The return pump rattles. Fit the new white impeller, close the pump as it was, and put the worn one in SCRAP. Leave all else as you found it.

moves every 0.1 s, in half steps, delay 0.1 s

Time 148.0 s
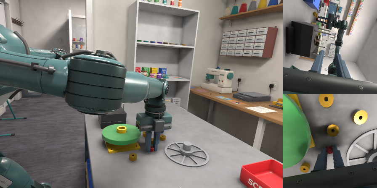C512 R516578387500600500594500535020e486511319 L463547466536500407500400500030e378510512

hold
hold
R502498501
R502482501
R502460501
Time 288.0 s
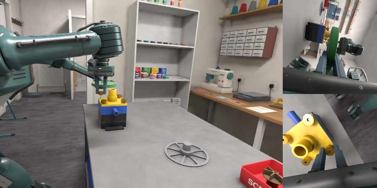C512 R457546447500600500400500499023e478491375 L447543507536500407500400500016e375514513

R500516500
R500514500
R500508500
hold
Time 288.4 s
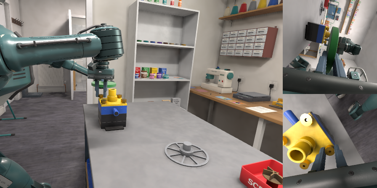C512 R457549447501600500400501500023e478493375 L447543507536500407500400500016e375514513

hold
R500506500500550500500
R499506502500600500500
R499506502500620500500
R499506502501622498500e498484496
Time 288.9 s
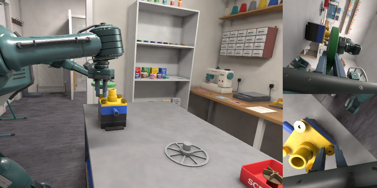C512 R457549447500600500410500544023e478492375 L447543507536500407500400500016e375514513

R499506502501622498500
R499506502500622500500
R499506502500622500500
R499506502500622497500e493482503
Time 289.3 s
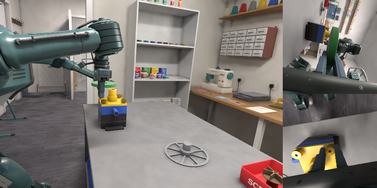C512 R457549447500600500478500598023e477489375 L447543507536500407500400500016e375514513

R499506502498622499500
R499506502500624500500
R499506502500624500500
R499506502498622499500e490478503
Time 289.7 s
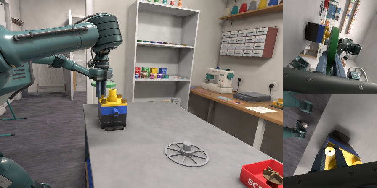C512 R457549447500600500563500577023e476485375 L447543507536500407500400500016e375514513

R499506502498622499500
R500506500498622499500
R500506500498622499500
R500506500498624499500
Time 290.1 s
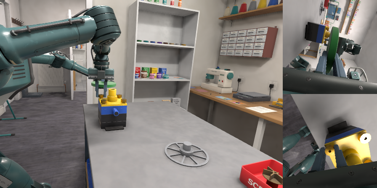C512 R457549447500600500599500511023e475481375 L447543507536500407500400500016e375514513

R500506500498624499500e484472506
R500506500498622499500
R500506500498622499500
R500506500498622499500
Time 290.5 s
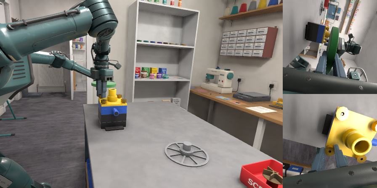C512 R457549447500600501562501421023e471475376 L447543507536500407500400500016e375514513

R500506500498624499500
R500506500498624499500
R500506500498622499500
R500506500498614499500e469470513
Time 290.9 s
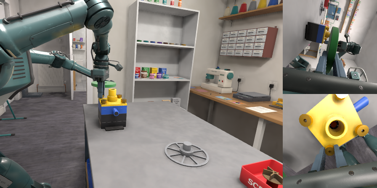C512 R457549447500600501477501403023e467469377 L447543507536500407500400500016e375514513

R500506500498574499500
hold
hold
hold
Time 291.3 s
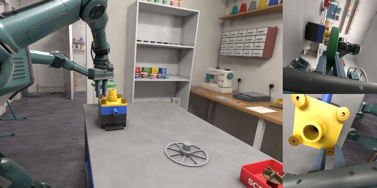C512 R457549447500600501438501422023e464466377 L447543507536500407500400500016e375514513

R500506500497500500512
hold
hold
hold
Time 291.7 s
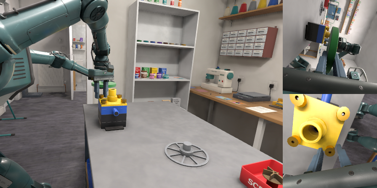C512 R457550447500600500438500422035e464466378 L447543508536500407500400500016e375514513

R500498500500476500500
R500498500500430500500
R500500500502396501500
R500500500502386501500
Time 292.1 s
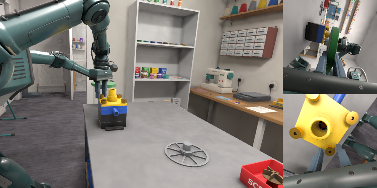C512 R457550447500600500467500406035e466468378 L447543507536500407500400500016e375514513

R500500500500384500500
R500500500500384500500
R500500500500384500500
R500500500500386500500
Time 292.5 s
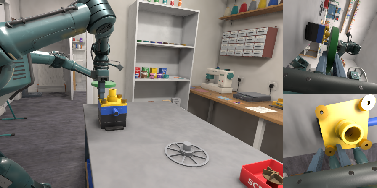C512 R457550447500600500559500419035e471476376 L447543507536500407500400500016e375514513

R500500500500386500500e511520498
R500500500499384502500
R500500500499384502500
R500500500502384501500
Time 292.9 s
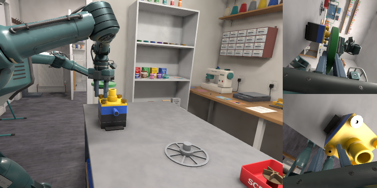C512 R457550447500600500598500481035e473479375 L447543507536500407500400500016e375514513

R500500500502384501500
R500500500500384500500e506512499
R499500502500386500500
R499500502499384502500
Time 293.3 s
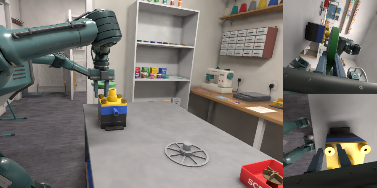C512 R457549447500600501572499570035e476484375 L447543507536500407500400500016e375514513

R500500500499384502500
R500500500500384500500
R498500499500384500500
R500502500499386502500
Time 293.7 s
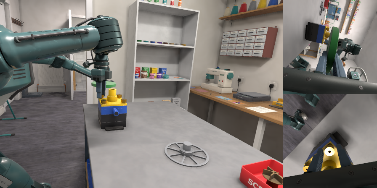C512 R457549447500600500505500600035e477488375 L447543507536500407500400500016e375514513

R500500500499384502500
R500500500502384501500e503508500
R500500500502410501465
R500500500500456500500
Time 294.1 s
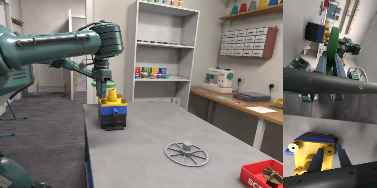C512 R457550447500600501425500566031e478491375 L447543507536500407500400500016e375514513

hold
hold
R500500500500500500500
hold
R500500500500526500500
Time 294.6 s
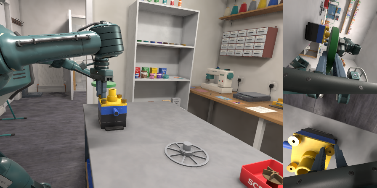C512 R457550447500600500422500562023e478491375 L447543507536500407500400500016e375514513

R500500500500572500500
R499500502500604500500
R500500500498614499500
R500500500498616499500
